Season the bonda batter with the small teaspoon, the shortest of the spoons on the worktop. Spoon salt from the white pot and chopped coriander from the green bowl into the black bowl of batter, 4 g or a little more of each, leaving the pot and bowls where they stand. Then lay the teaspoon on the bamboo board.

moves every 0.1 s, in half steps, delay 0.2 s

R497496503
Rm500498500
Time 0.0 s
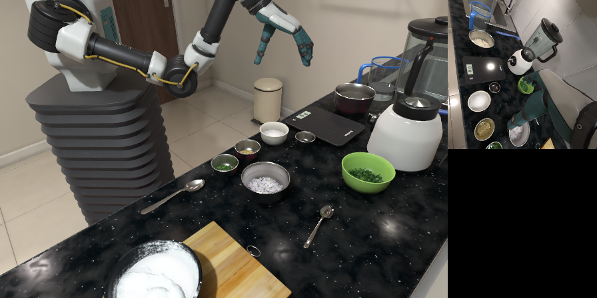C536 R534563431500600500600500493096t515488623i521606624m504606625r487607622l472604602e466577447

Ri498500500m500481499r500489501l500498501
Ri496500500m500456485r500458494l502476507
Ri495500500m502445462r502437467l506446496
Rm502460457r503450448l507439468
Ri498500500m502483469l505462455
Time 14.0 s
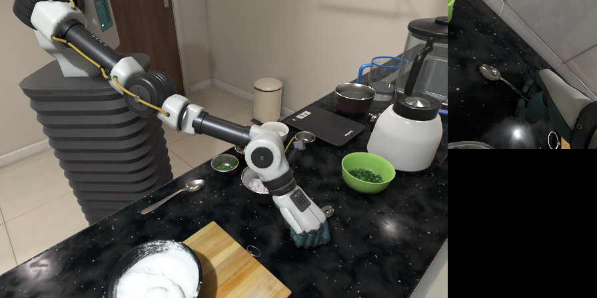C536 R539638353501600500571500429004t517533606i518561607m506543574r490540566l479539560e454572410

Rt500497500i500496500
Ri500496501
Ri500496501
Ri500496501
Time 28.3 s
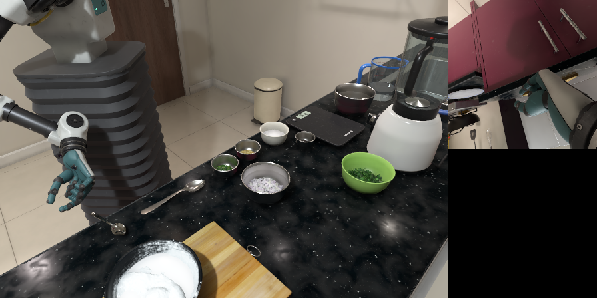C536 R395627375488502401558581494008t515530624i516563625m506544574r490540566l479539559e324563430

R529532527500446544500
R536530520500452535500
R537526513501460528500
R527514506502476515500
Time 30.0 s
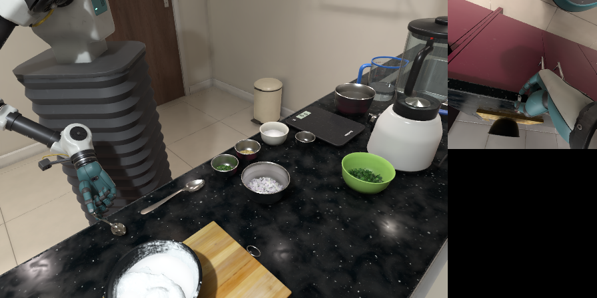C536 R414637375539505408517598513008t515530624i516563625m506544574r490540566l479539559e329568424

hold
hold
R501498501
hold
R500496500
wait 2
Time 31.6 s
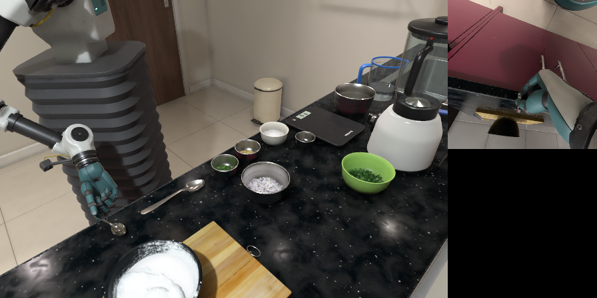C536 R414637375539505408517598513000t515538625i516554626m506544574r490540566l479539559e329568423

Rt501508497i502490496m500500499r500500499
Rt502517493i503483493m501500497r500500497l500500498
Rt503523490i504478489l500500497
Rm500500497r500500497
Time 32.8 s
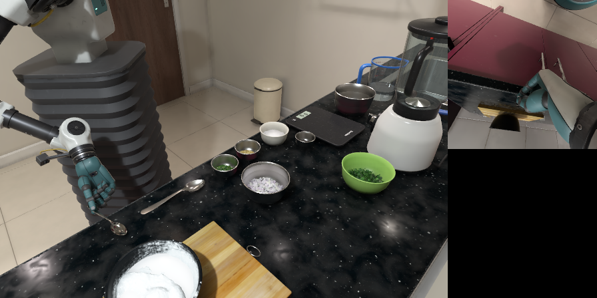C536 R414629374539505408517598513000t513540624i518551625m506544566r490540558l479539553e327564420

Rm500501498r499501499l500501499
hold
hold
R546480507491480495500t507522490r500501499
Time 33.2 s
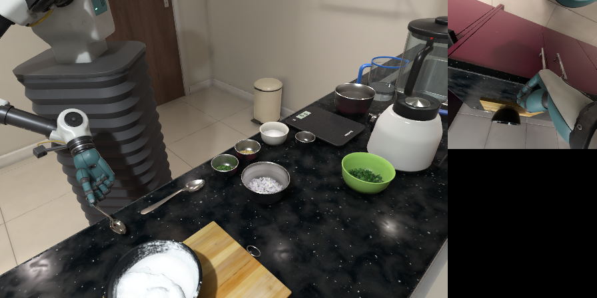C536 R416625373539505408517598513000t513541624i517551625m506545563r490541557l479541551e327563418

R591464511488458489500
R617458518485446486500
R617464527487446485500
R615468538488444483500
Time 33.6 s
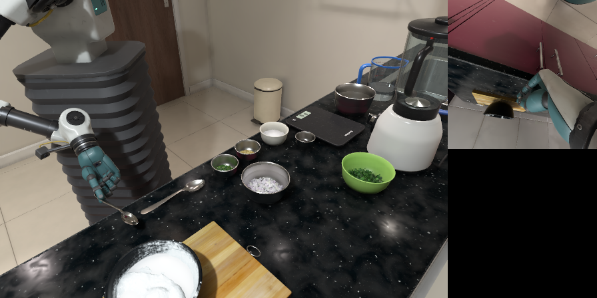C536 R428620375555498417520597511000t513541624i517551625m506545563r490542556l478541551e330564412

R612470547490442485500
R607472553490442488500
R605470557491442489500
R600472563493442490500t508522491r500501499
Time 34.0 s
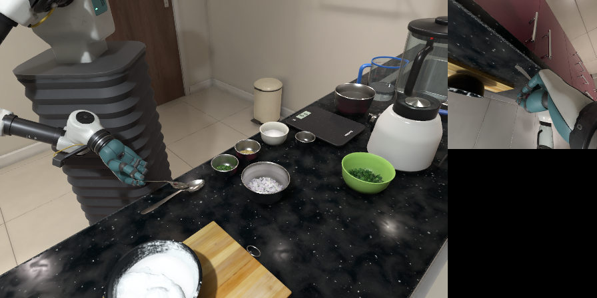C536 R451614384582485444526596512000t513541624i517551625m506545563r490542556l478541551e338567403

R597472566493442493500
R586476563493446496500e555514458
R573478559493450496500e560502452
R567482557492454500500e562500448
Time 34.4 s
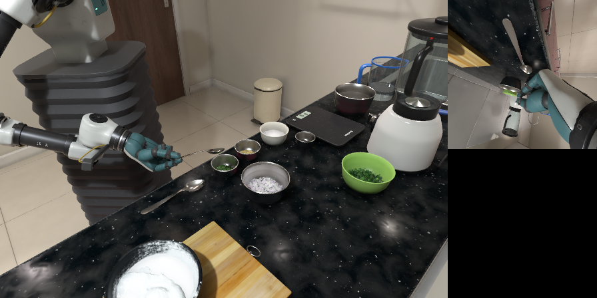C536 R471608397595477481527595517000t514540624i517551625m506545563r490543556l478541551e348570396

R567482554493456502500
R570480554492454503500
R571480555490450507500
R573482551486450512500t508523490i503480490
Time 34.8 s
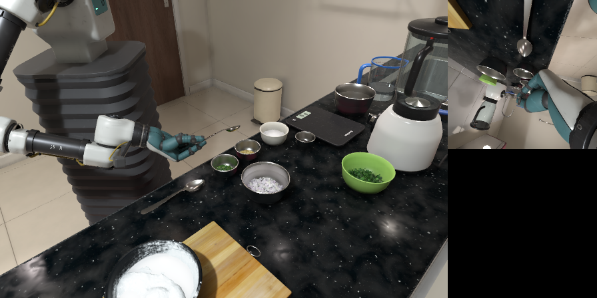C536 R486605410596476517520596520000t514540624i517551625m506545563r490543556l478541551e360573390

R574486538484454518500
R573488527481458523500
R570490516480466528500
R570488507477474531500
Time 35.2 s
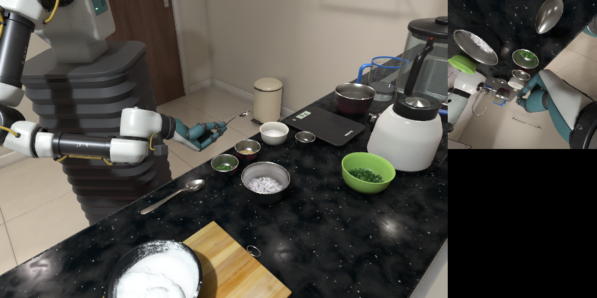C536 R498603419588487545507599515000t514540624i517551625m506545563r490543556l478541551e379578387

R572486501476482535500
R573484497476488538500
R573482497476494541500
R569482502473498543500
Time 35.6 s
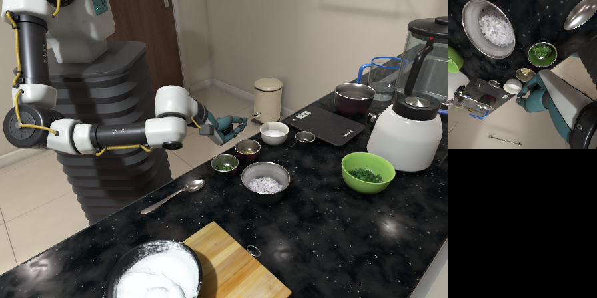C536 R512602420580513559485599499000t515540624i517551625m506545563r490543556l478541551e404580391

R566490512473502546500t509523490i503480491
R552498518477502539500
R527500515487502523500
hold
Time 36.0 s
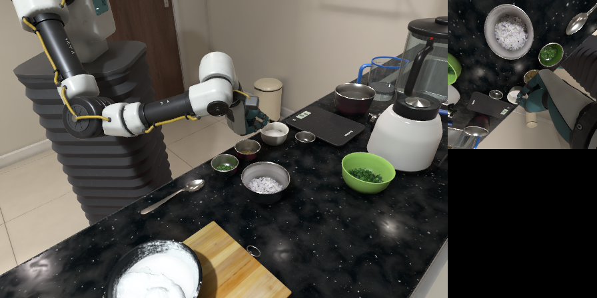C536 R526601421570545555457588482000t515540624i517552625m506545563r490543556l478541551e430578403

hold
hold
hold
hold
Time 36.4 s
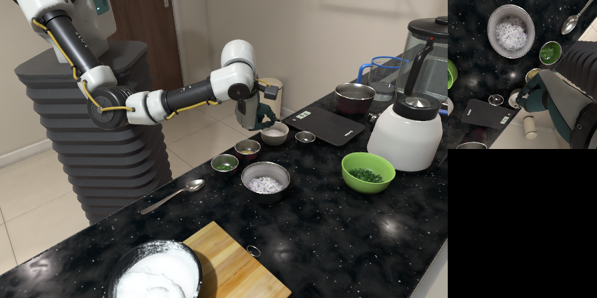C536 R528602422567552553451585479000t517540624i517552626m506545563r490543556l478541551e433577404

R500496506
R497496506
hold
Rt505522490i504479490
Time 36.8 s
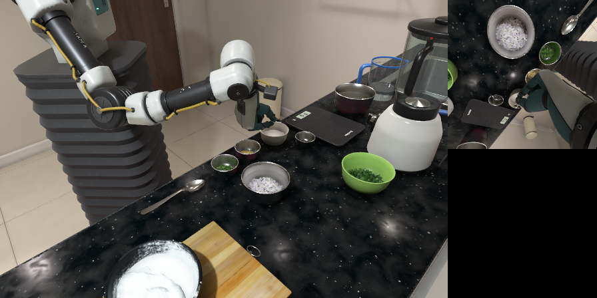C536 R528602422567552553451585479000t517540624i517552626m506545563r490543556l478541551e433577404

hold
hold
R501498501494490495500
R507502501488482492500
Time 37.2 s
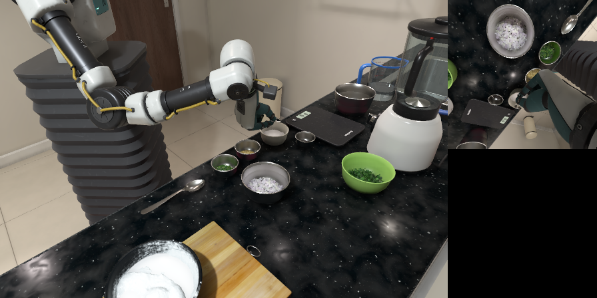C536 R528602422567552553451585479000t517540624i517552625m506545563r490543556l478541551e433577404

R509504503485476489500
R509504503484476488500
R508504500483474487500
R508504500484474488500
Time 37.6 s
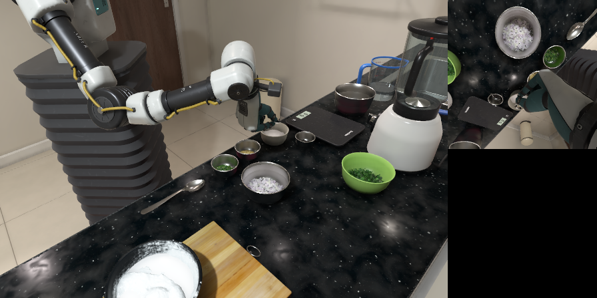C536 R529603422563552557459585467000t517540624i517552625m506545563r490543556l478541551e433577405

R508506500483476489500
R507512501483478489500
R504528504481484494500
R500544506481492496500
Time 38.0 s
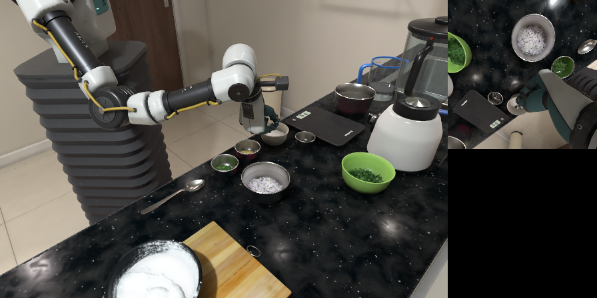C536 R531605422557554561473583451000t517540624i517552625m506545563r490543556l478541551e433578406

R499546510484498499500t504523490
R499538510489500500500
R499526516499502501500
R499522521506502500500
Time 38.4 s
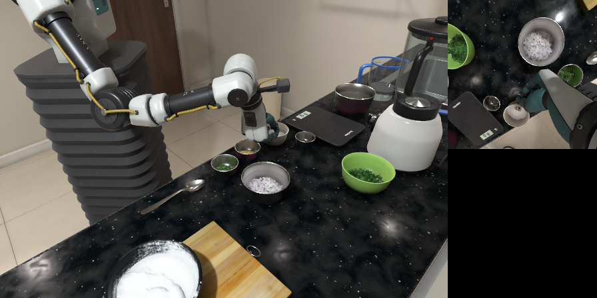C536 R532614423555560558478578441000t517540624i517552625m506545563r490543556l478541551e432581411

R500522524515500498500
R500522524521500498500
R498520517525500496500
R499516513528500496500
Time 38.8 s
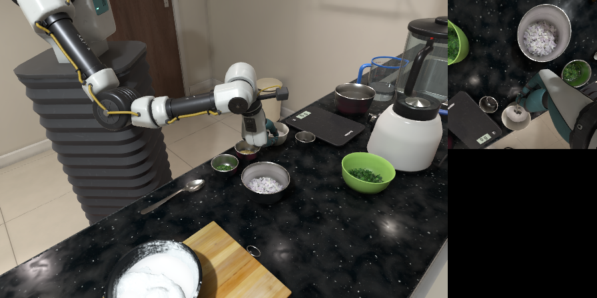C536 R532619427555556561478581446000t517541624i517552625m506545563r490543556l478541551e431582412

R499506501531500496500
R497498494534500496500
R495492490535500494500
R495492490535500494500
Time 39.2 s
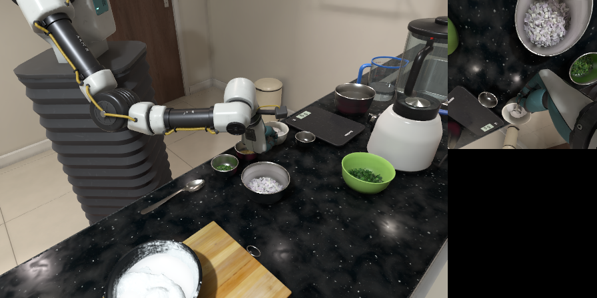C536 R532621428557541571480591463000t517541624i517552625m506545563r490543556l478541551e430581409

R495490490535502494500
R495488493537502493500t503522490
R494486495537502493500
R494482495535504492500
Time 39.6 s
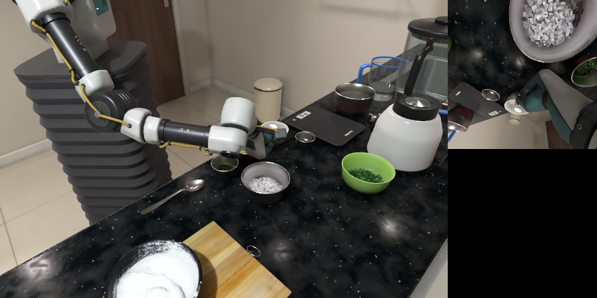C536 R532619426558520579483598487000t516541624i517552625m506545563r490543556l478541551e429580406

R493464499532506489500
R490448502529508486500
R489434506528510485500
R490432507526510486500
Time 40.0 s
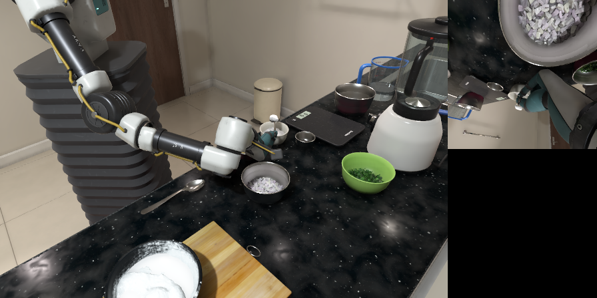C536 R531614425561497579489599511000t515541624i517552625m506545563r490543556l478541551e426581404

R493452507518506489500
hold
hold
R499498501
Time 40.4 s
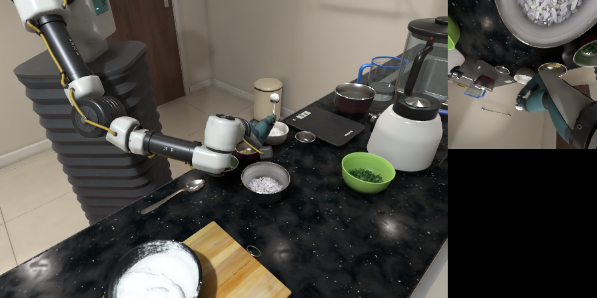C536 R530603426565481574498596526000t515541624i517552625m506545563r490543556l478541551e422583404

hold
hold
hold
hold
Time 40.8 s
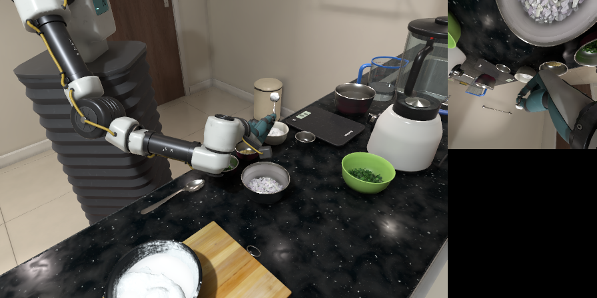C536 R530603426564481574498596527000t515541624i517552625m506545563r490543556l478541551e422583404

R497496500
hold
hold
hold
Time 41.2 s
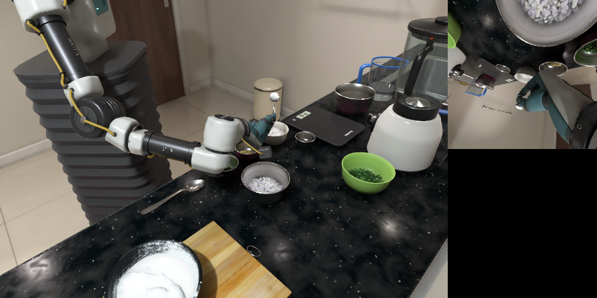C536 R530603425564481574498596527000t515541624i517552625m506545563r490543556l478541551e421583403

R490488458507516501500
R480478413513534501500
R470478388514544499500
R467480388513546498500
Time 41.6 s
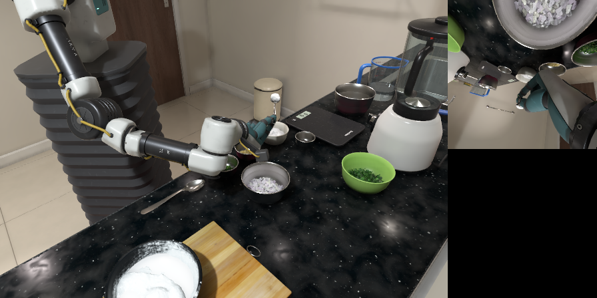C536 R528601417572479566501595531000t515541624i517552625m506545563r490543556l478541551e416582399

R466488392507548498500
R465494394503550497500
R459500400500552497500
R455502404497554497500
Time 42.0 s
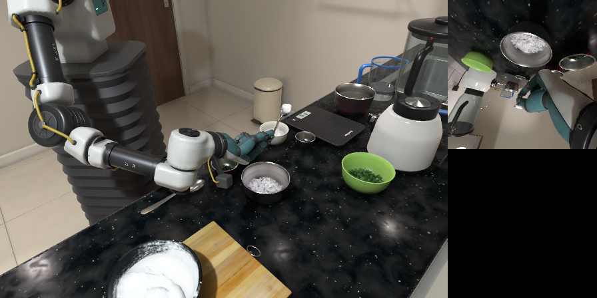C536 R523599393589475538512593534000t515541624i517552625m506545563r490543556l478541551e401580390

R450502410494554497500
R443504414494554497500
R438504420494552497500
R435502426496552499500
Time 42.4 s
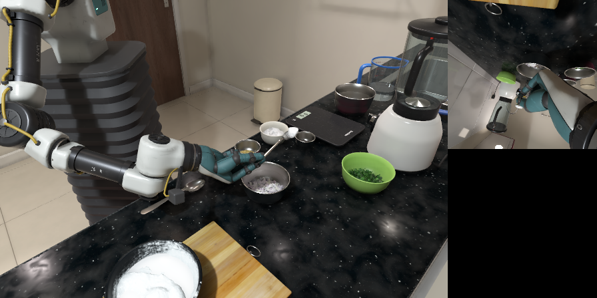C536 R513600372596474504524594524000t515541624i517552625m506545563r490543556l478541551e385575383

R435498437497548500500
R437496450497544500500
R439498457500542500500
R440498458500540500500
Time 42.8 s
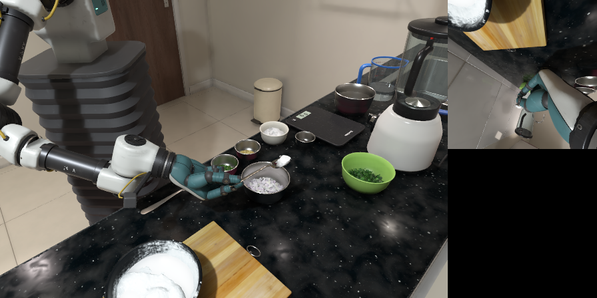C536 R499600357593474473530594513000t515541624i517552625m506545563r490543556l478541551e373568379

R442496457500540500500
R435496456500542500500
R425498458503546500500
R415498462503548500500
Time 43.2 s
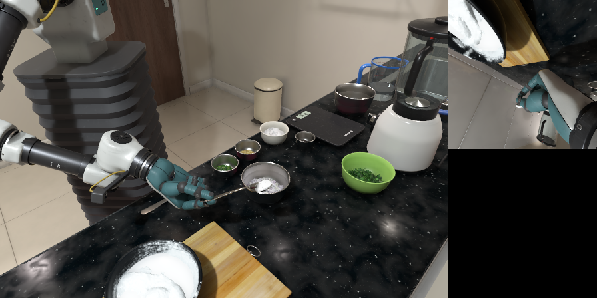C536 R486601347582475448532595505000t515541624i517552625m506545563r490543556l478541551e367563377

R411498467506548500500
R407500471506548500500
R406500475507550501500
R406502481507548501500
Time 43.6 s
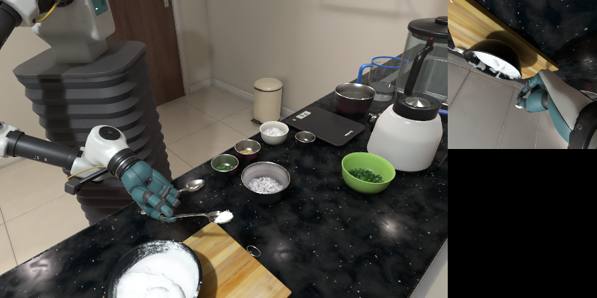C536 R467601338561477424532595498000t515541624i517552625m506545563r490543556l478541551e362555374

R405502485507548501500
R426498492501538514500
R465494497491520536500
R492490500484506553500
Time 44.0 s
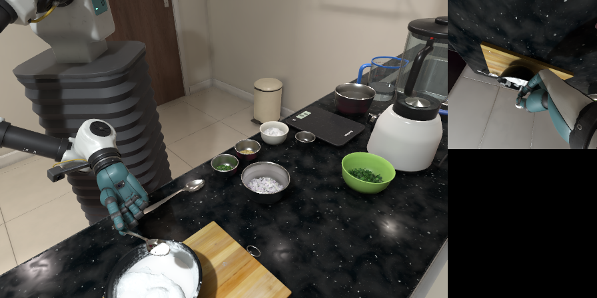C536 R447602334536483408527596492000t515541624i517552625m506545563r490543556l478541551e359549372

R501490501482502560500
R501490501481500562500
R501488501480500563500
R503488503480500563500
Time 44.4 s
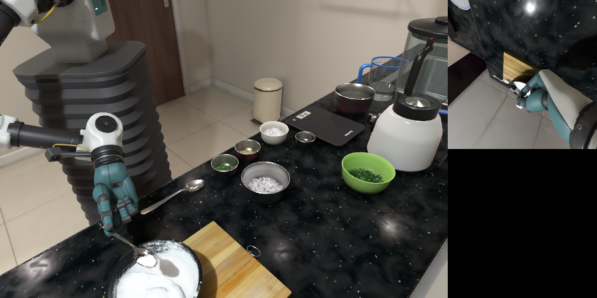C536 R446601334539486409488597480000t515541624i517552625m506545563r490543556l478541551e360561379

R509486505480500563500
R513484507481500564500
R517480505483500563500
R519478506481500562500
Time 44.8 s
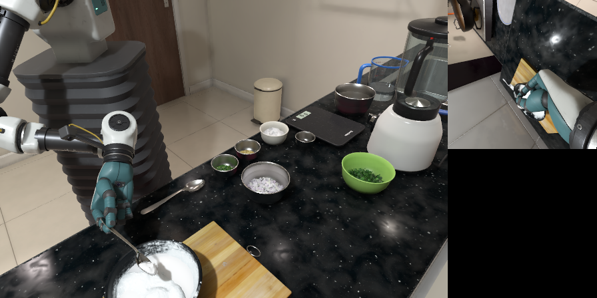C536 R447599334544492411448579468000t515541624i517552625m506545563r490543556l478541551e366575389

R520478508480500563500
R520480508480500563500
R520480508482500560500
R516486506487500543500
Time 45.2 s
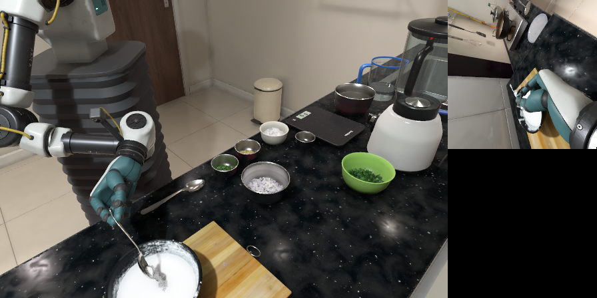C536 R451595335546500411421545460000t515541624i517552625m506545563r490543556l478541551e374584397

R507490504494500521500
R503496503
hold
R501498501499500499500
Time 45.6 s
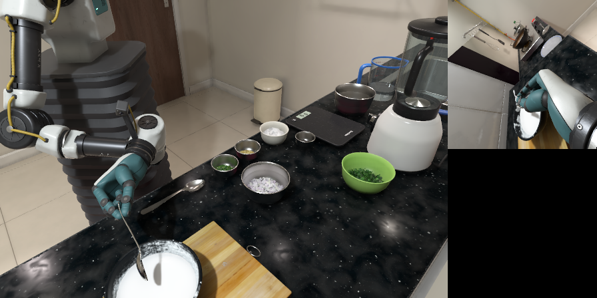C536 R452594336545504411413526458000t515541624i517552625m506545563r490543556l478541551e378586399

hold
hold
hold
hold
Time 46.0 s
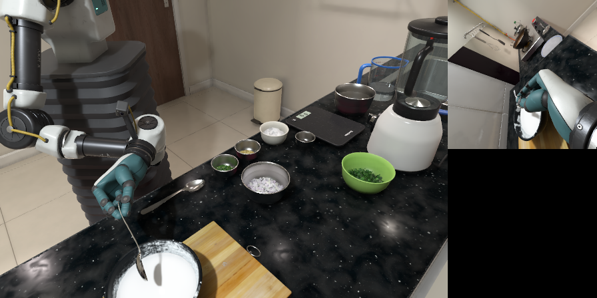C536 R452594336545504411414527457000t515541624i517552625m506545563r490543556l478541551e378586399

hold
R503496503
hold
hold
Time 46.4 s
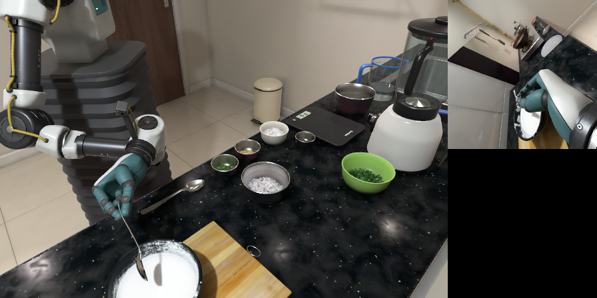C536 R453594336545504411414527457000t515541624i517552625m506545563r490543556l478541551e378586399

R501498501
hold
R504496501497496500500
R520490502487478502500
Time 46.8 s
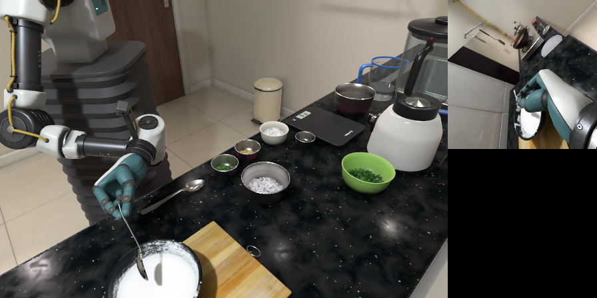C536 R453594336545504411414527457000t515541624i517552625m506545563r490543556l478541551e378586399

R537484501479460502500
R551486507477450498500
R561492513481446494500
R572496523487444491500
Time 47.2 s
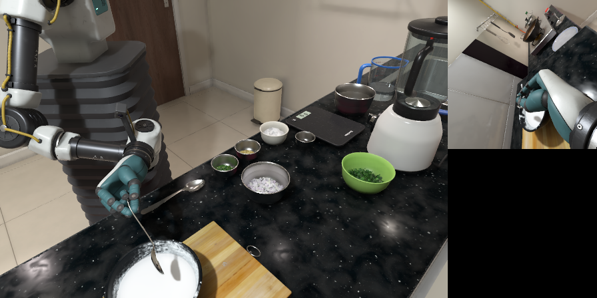C536 R460592336564494423425521437000t515541624i517552625m506545563r490543556l478541551e373584397

R576500530493444490500
R579502538497442492500
R580504544503442491500
R581506551507442493500
